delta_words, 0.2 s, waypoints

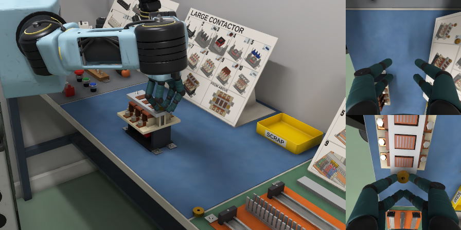R -5 542 1077, 5 100 -7, 76 0 64, 18, tips 18 -17 131, 19 17 131, -19 5 127, -19 -5 127. L -63 519 1369, 0 100 0, 81 0 59, 45, tips 19 31 131, 19 -30 131, -19 -30 131, -19 30 131. Base. Camera 681, 1 47 88, 100 -3 0

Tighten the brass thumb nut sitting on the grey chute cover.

R left 12 near 4 cw 39 close 15t501525487i500464478m500475482r500525482 L right 0 close 1t500500500i500500500m500500500r500500500
